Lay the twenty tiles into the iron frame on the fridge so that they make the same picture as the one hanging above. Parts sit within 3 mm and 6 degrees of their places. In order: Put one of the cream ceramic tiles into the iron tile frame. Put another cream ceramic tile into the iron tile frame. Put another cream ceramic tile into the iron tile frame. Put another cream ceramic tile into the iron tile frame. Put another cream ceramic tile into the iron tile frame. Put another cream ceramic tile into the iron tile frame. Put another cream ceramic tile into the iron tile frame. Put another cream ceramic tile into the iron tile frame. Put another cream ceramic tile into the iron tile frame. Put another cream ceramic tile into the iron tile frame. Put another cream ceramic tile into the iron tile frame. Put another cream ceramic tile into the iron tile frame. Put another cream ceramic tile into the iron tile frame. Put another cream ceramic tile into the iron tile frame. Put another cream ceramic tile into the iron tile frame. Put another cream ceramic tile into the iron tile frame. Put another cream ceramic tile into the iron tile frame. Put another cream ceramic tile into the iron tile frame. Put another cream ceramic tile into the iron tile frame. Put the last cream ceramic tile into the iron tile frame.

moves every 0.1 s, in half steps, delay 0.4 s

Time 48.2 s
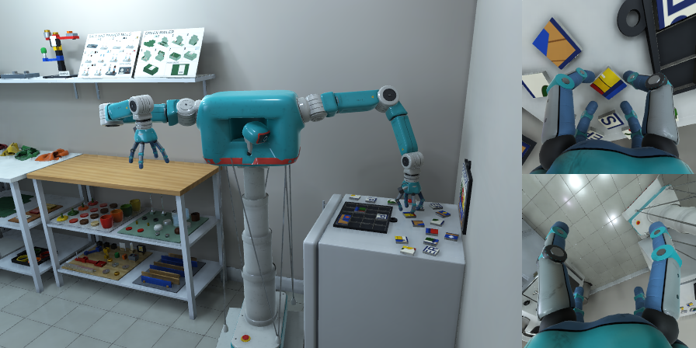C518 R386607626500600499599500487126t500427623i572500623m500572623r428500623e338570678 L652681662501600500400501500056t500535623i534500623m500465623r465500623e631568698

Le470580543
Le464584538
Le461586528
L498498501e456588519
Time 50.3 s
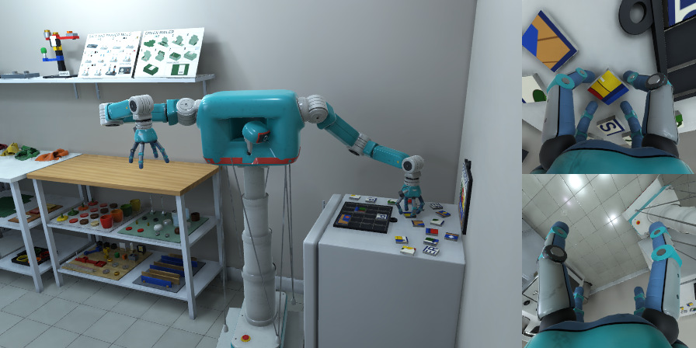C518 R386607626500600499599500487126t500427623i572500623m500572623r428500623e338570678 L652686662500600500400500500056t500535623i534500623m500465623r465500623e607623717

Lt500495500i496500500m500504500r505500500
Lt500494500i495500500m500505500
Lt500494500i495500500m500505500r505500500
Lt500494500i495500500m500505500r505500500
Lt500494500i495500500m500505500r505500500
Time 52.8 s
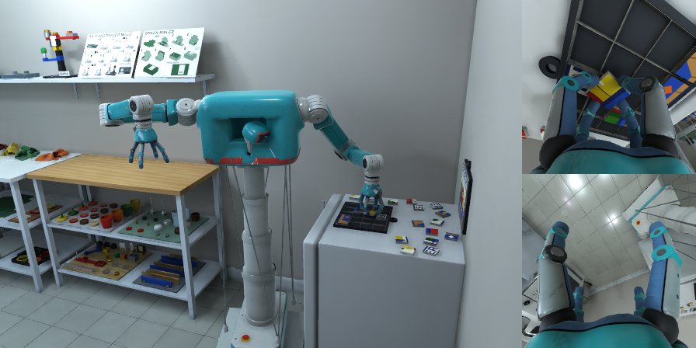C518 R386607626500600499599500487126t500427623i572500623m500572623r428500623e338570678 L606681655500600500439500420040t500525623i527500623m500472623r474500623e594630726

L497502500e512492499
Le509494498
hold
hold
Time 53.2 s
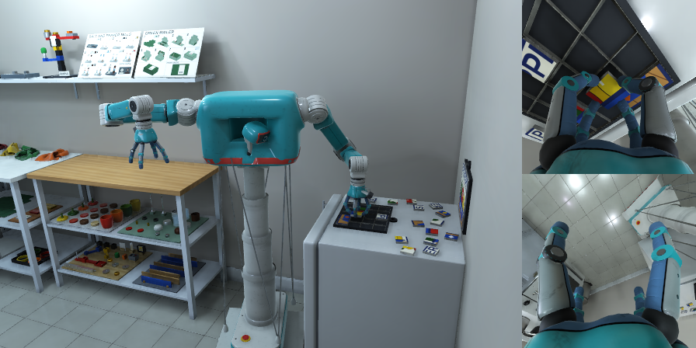C518 R386607626500600499599500487126t500427623i572500623m500572623r428500623e338570678 L593681653500600500463500407040t500525623i527500623m500472623r474500623e593631725

hold
hold
L503502498
L504506495
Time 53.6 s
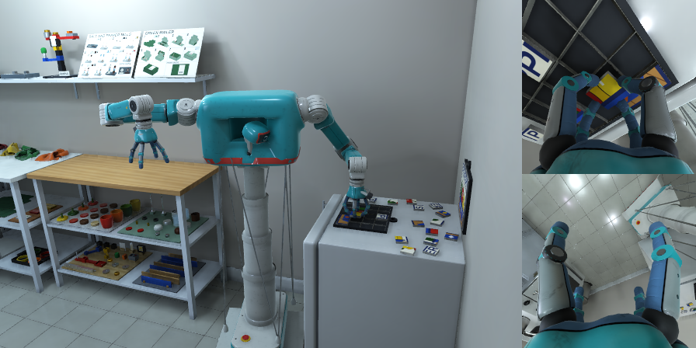C518 R386607626500600499599500487126t500427623i572500623m500572623r428500623e338570678 L592681653500600500464499407040t500525623i527500623m500472623r474500623e594629725

L502508496502500499500
L502506499
L500502500
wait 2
L500500500t500494497i491500497m500509497r509500497
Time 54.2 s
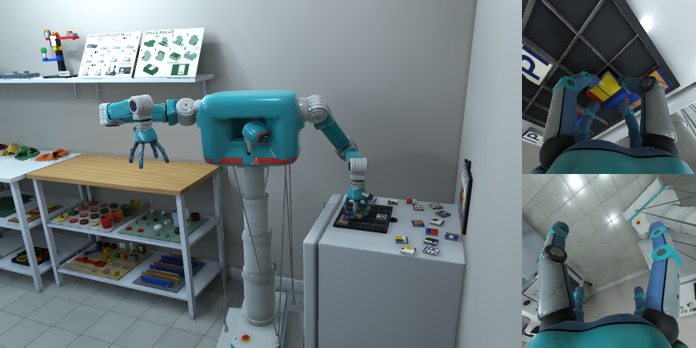C518 R386607626500600499599500487126t500427623i572500623m500572623r428500623e338570678 L593683653500600500464500407040t500525623i527500623m500472623r474500623e595630724

L500502500t500501500i499500500m500501500r501500500
Lt500501500i501500500m500499500r499500500
Lt500502500i503500500m500497500r497500500
Lt500503500i503500500m500496500r496500500
L500496500t500508500i507500500m500493500r493500500
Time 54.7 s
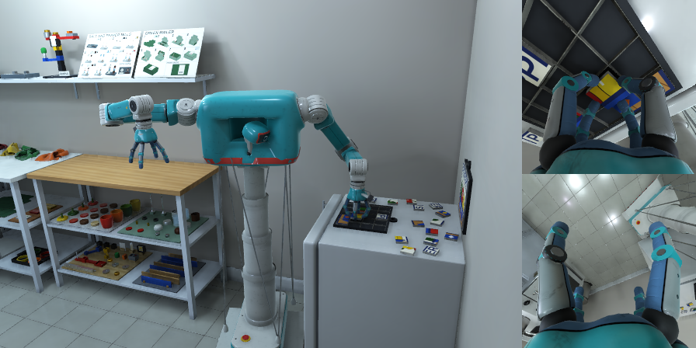C518 R386607626500600499599500487126t500427623i572500623m500572623r428500623e338570678 L593684653500600500464500407040t500525623i527500623m500472623r474500623e595630724

L500490500i505500500m500496500r495500500
L502484499i503500500
L508482484
L517484464500502500500e535496463
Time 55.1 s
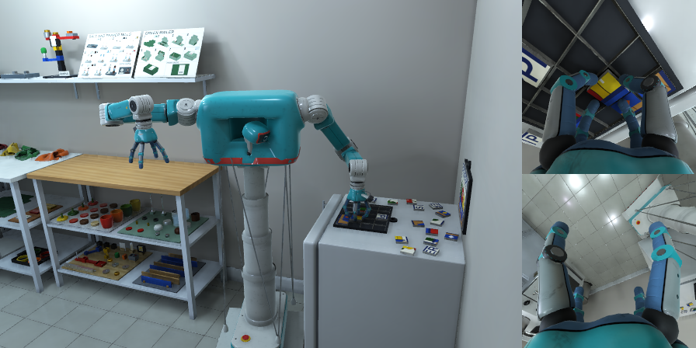C518 R386607626500600499599500487126t500427623i572500623m500572623r428500623e338570678 L593684653500600500464500407046t500528623i530500623m500469623r471500623e594630724

L531490435500506500500e554492435
L541496412500508500500
L545498402500508500500
L547498400500508500500t500499500
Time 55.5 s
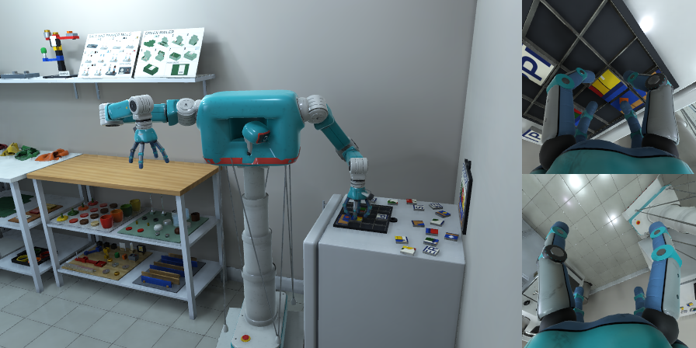C518 R386607626500600499599500487126t500427623i572500623m500572623r428500623e338570678 L593682651500600500464500407057t500535624i535500623m500465623r466500623e596630723

L547496400498508501500
L547496400498510501500e516500404
L545496402500510500500e511496403
L544496403499508498500e508490403
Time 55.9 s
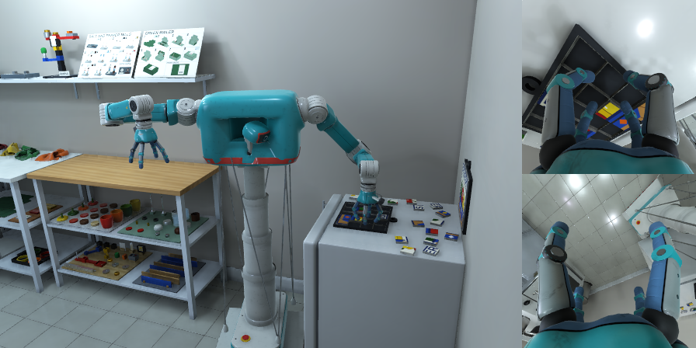C518 R386607626500600499599500487126t500427623i572500623m500572623r428500623e338570678 L601681634500600500459500409057t500535624i535500623m500465623r466500623e606630706

L547496400499508498500e504484401
L548498405500508500500e497480401
L542496411500508500500e492478405
L537496421499506498500e488476413
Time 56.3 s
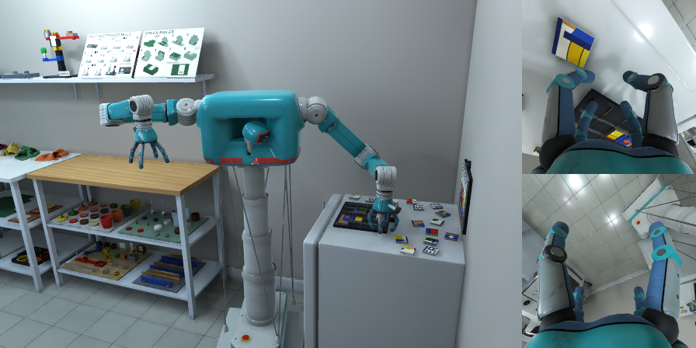C518 R386607626500600499599500487126t500427623i572500623m500572623r428500623e338570678 L611681613499600501453500412056t500534624i535500623m500465623r466500623e610630684

L525500445499504498500
L517502469
L507502489
hold
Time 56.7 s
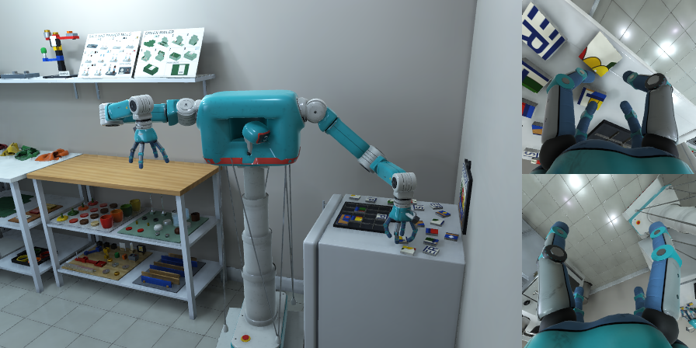C518 R386607626500600499599500487126t500427623i572500623m500572623r428500623e338570678 L621681592499600501448500415056t500534624i535500623m500465623r466500623e610625662

hold
hold
L501498502
hold
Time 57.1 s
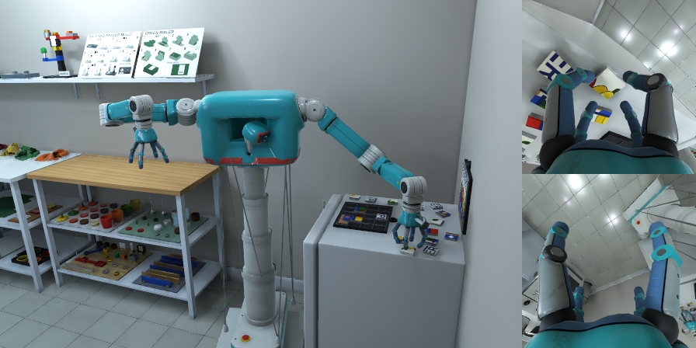C518 R386607626500600499599500487126t500427623i572500623m500572623r428500623e338570678 L625682583500600500446500416056t500534624i535500623m500465623r466500623e608622653

hold
L500498500500502500500
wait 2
L501510504
L502524509
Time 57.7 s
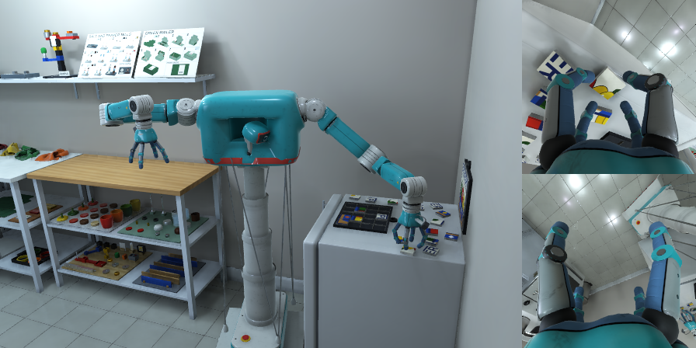C518 R386607626500600499599500487126t500427623i572500623m500572623r428500623e338570678 L625682583500600500446500416056t500534624i535500623m500465623r466500623e608622653

L501528507
L501522504
L500514500
L500510500
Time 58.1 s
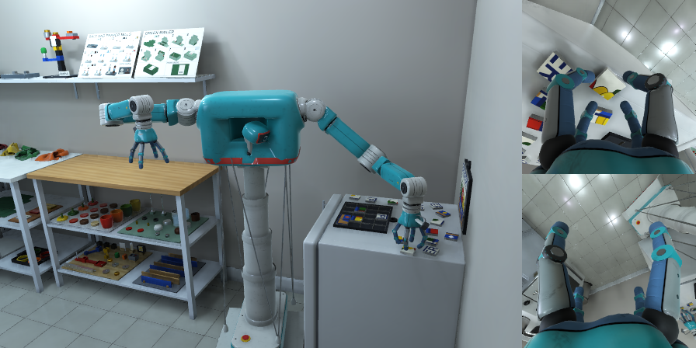C518 R386607626500600499599500487126t500427623i572500623m500572623r428500623e338570678 L625683583500600500446500416056t500534624i535500623m500465623r466500623e608622653

hold
hold
hold
Lt500494500i495500500m500505500r505500500
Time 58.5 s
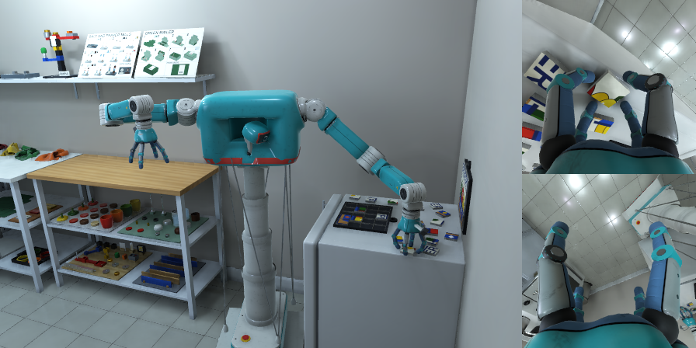C518 R386607626500600499599500487126t500427623i572500623m500572623r428500623e338570678 L626688584500600500446500416056t500534624i535500623m500465623r466500623e607624653

L501498502
Lt500494500i495500500m500505500r505500500
Lt500494500i495500500m500505500r505500500
L500500500t500494500i495500500m500505500r505500500
Li495500500m500505500r506500500
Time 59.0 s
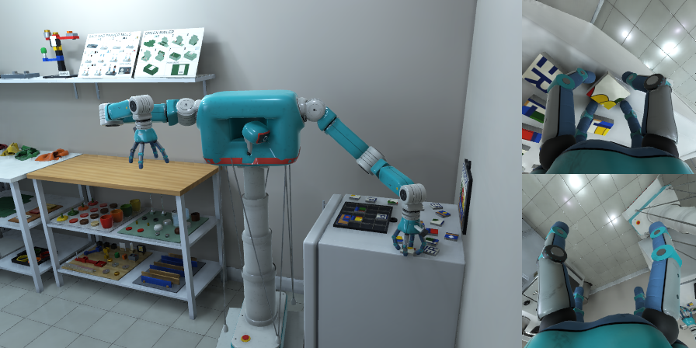C518 R386607626500600499599500487126t500427623i572500623m500572623r428500623e338570678 L626689584500600501446500416051t500531624i533500623m500466623r468500623e606624652

Lt500496499i497500499m500504499r504500499
L500498500t500492496i490500496m500511496r510500496
L500486500t500488494i484500493m500517493r516500493
L499472506498498501500t500487494i483500493m500518493r518500493
L496464518498488501500r517500493
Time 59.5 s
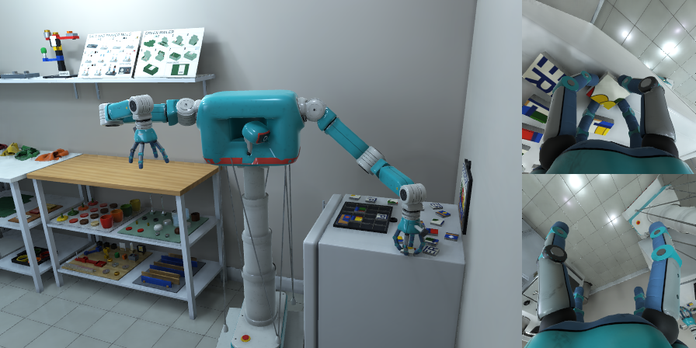C518 R386607626500600499599500487126t500427623i572500623m500572623r428500623e338570678 L626688584500600500446500416042t500526624i528500624m500470624r472500624e606624652

L490466536500472500500e509512541
L481478560500452500500e503528566
L474492581501436502500e498536585
L473498592501428502500
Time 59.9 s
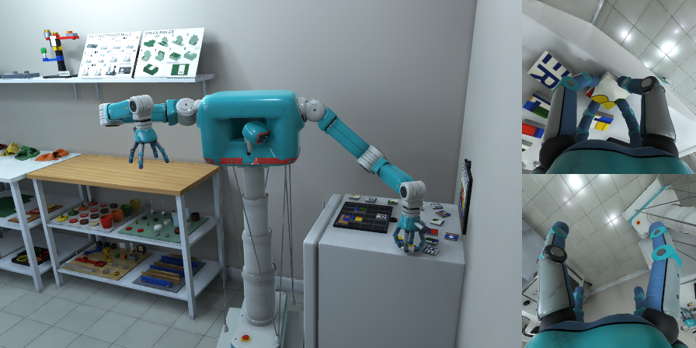C518 R386607626500600500599500487126t500427623i572500623m500572623r428500623e338570678 L625685585500600500447500415040t500525623i527500623m500471623r473500623e608623653

L471498593500426500500e497522594
L471500593500426500500e504508596
L472500591501426502500e497504591
L472500591501426502500e492504590
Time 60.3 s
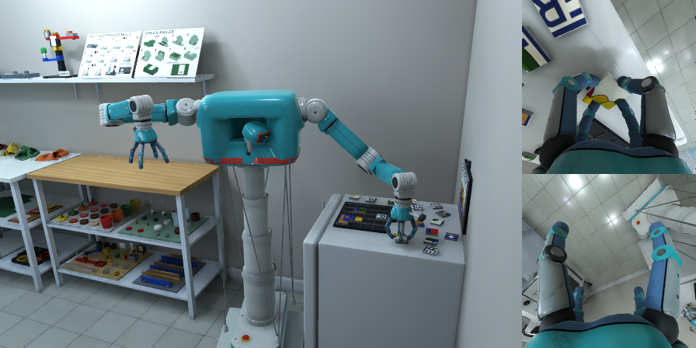C518 R386607626500600500599500487126t500427623i572500623m500572623r428500623e338570678 L621682598500600500482500402040t500525623i527500623m500471623r473500623e609628667

L472498591501426502500e484504591
L470498592501426502500e482500590
L472498591501426502500e475496588
L475500585501432502500e465498583
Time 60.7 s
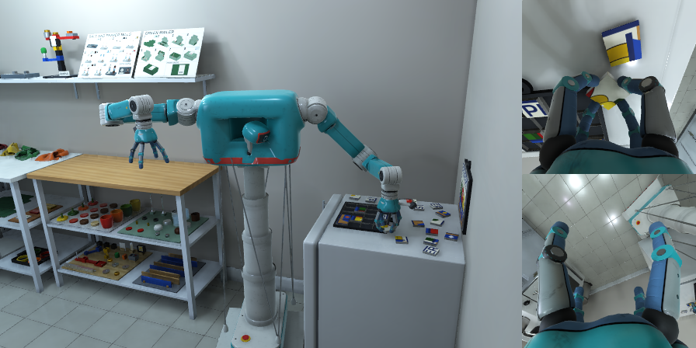C518 R386607626500600499599500487126t500427623i572500623m500572623r428500623e338570678 L615682618500600500537500407040t500525623i527500623m500471623r473500623e608631688

L476500574501440502500e474490574
L483500553500456500500e483488553
L491500530500474500500
L497502512
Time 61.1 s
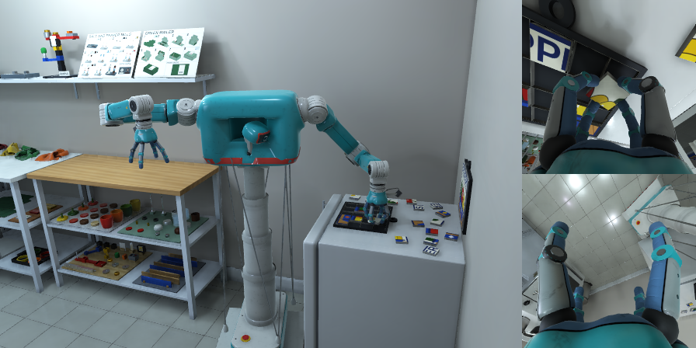C518 R386607626500600499599500487126t500427623i572500623m500572623r428500623e338570678 L609681638500600500580500439040t500525623i527500623m500471623r473500623e604631707

L500502503
hold
hold
hold
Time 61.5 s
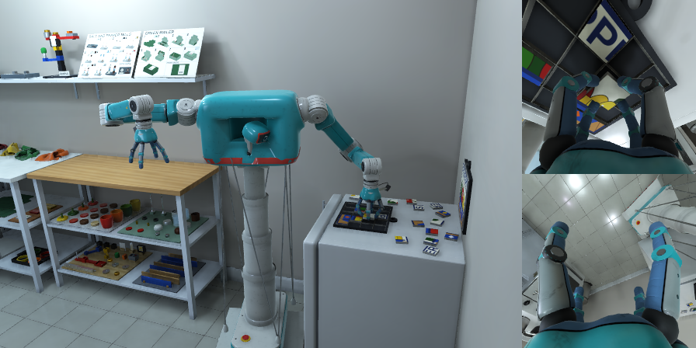C518 R386607626500600499599500487126t500427623i572500623m500572623r428500623e338570678 L605682648500600500593500464040t500525623i527500623m500471623r473500623e599630719

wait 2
L498500501
L498504501500502500500
L498506501
hold
L500500500
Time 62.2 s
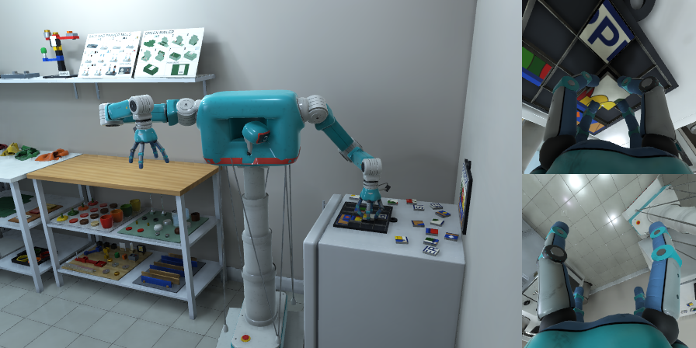C518 R386607626500600499599500487126t500427623i572500623m500572623r428500623e338570678 L605682648500600500593500464040t500525623i527500623m500471623r473500623e599630719

hold
hold
hold
L501500502t500494498i492500497m500509497r509500497
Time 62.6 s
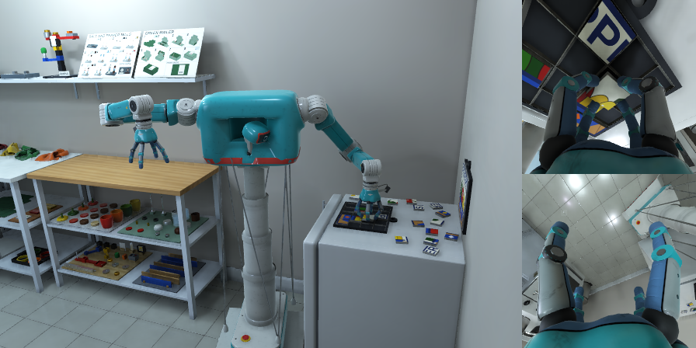C518 R386607626500600499599500487126t500427623i572500623m500572623r428500623e338570678 L605684648500600500593500463040t500525623i527500623m500471623r473500623e599630719

Lt500501500i499500500m500501500r501500500
Lt500502500i501500500m500499500r499500500
L498498501t500502500i502500500m500497500r497500500
Lt500503500i503500500m500496500r497500500
Lt500507500i507500500m500493500r494500500
L501492502t500507500i505500500m500496500
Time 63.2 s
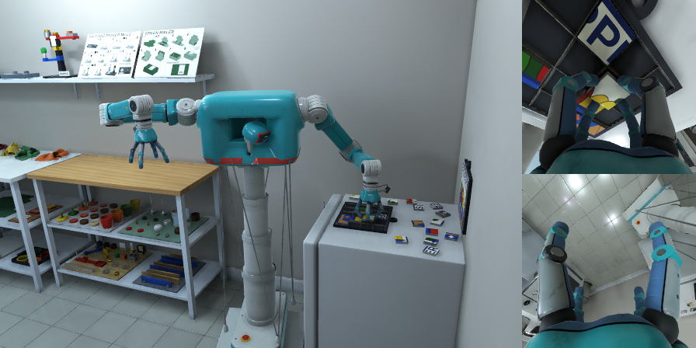C518 R386607626500600499599500487126t500427623i572500623m500572623r428500623e338570678 L605684648500600500593500463042t500526623i528500623m500470623r472500623e598630720

L502484499m500499500
L508482484500498500500
L517484467500496500500
L529490442500494500500
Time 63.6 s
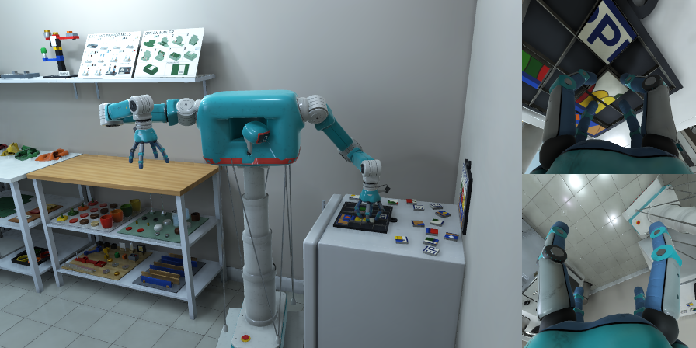C518 R386607626500600499599500487126t500427623i572500623m500572623r428500623e338570678 L605684648500600500593500463053t500532623i532500623m500465623r468500623e598630720

L538496422500490500500e535502422
L542498411500488500500e542492411
L547496410500488500500
L545496412500490500500
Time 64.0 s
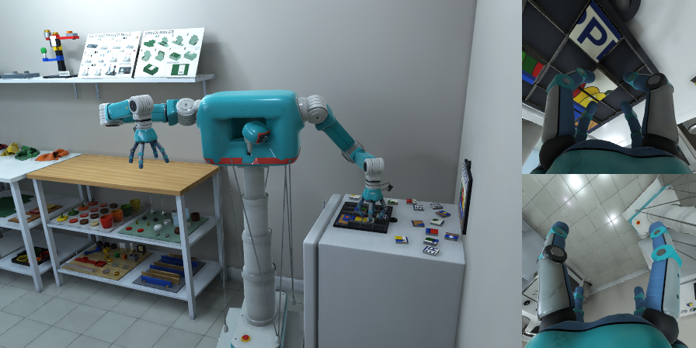C518 R386607626500600499599500487126t500427623i572500623m500572623r428500623e338570678 L608681643500600500594500465056t500535623i534500623m500465623r465500623e601630716

L544496413500490500500
L540496418500490500500
L536498429499490498500
L526500452499494498500
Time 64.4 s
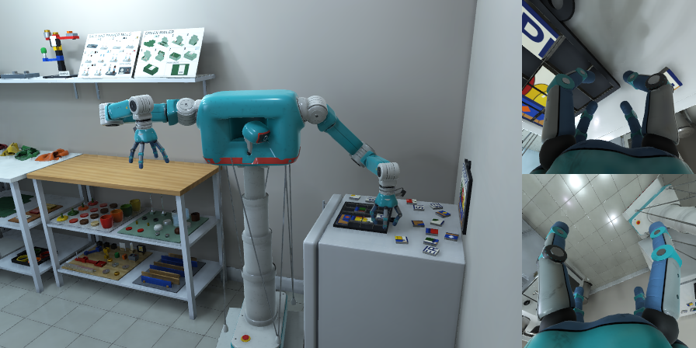C518 R386607626500600499599500487126t500427623i572500623m500572623r428500623e338570678 L617681624500600500596500473056t500535623i534500623m500465623r465500623e608630698

L515502471500496500500
hold
hold
L501498502
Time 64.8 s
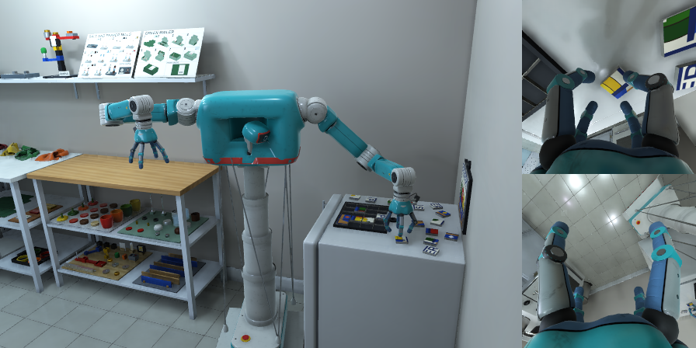C518 R386607626500600499599500487126t500427623i572500623m500572623r428500623e338570678 L626681608500600500598500480056t500535623i534500623m500465623r465500623e610629679

hold
hold
hold
L498512501
L498524501497500500500
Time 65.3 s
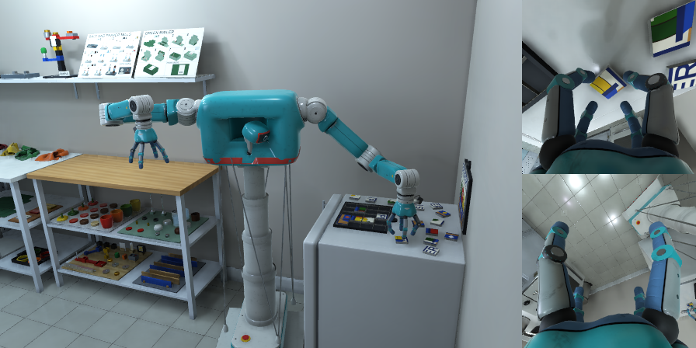C518 R386607626500600499599500487126t500427623i572500623m500572623r428500623e338570678 L627682605500600501598500481056t500535623i534500623m500465623r465500623e610628675

L500526500
L500522500
L498516501
L498510501
hold
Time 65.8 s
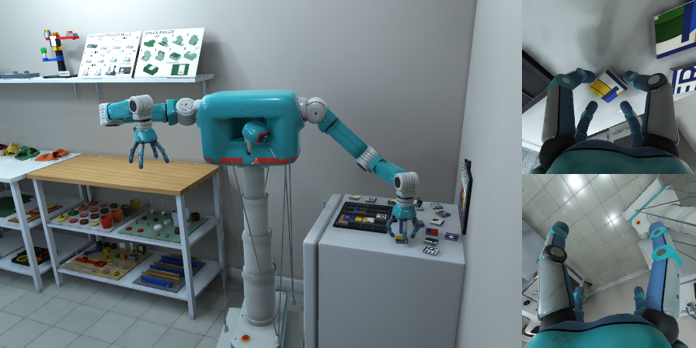C518 R386607626500600499599500487126t500427623i572500623m500572623r428500623e338570678 L627685605500600500598500481056t500535623i534500623m500465623r465500623e610629675

hold
hold
Lt500494500i496500501m500505500r505500500
L500498500i496500500
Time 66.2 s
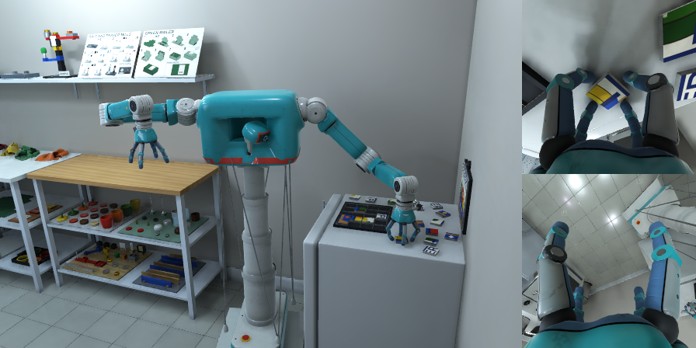C518 R386607626500600499599500487126t500427623i572500623m500572623r428500623e338570678 L627688605500600500598500481056t500535623i534500623m500465623r465500623e609630675

L500500500t500494500i495500500m500505500r505500500
Lt500494500i495500500m500505500r505500500
Lt500494500i495500500m500505500r505500500
Lt500499500m500502500r506500500
Li495500500m500500499r501500499
L501500502t500495498i496500499m500506498r505500498
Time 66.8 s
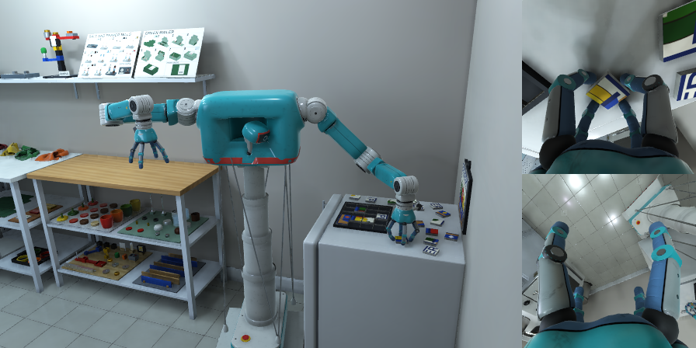C518 R386607626500600499599500487126t500427623i572500623m500572623r428500623e338570678 L627688605500600500598500481046t500529623i532500623m500470623r470500623e609630675

L501488502t500490496i490500496m500513496r512500495
L500474503500502500500t500486495i484500494m500518494r518500493e502500503
L491464512500514500500i484500494m500518494
L477466526500532500500
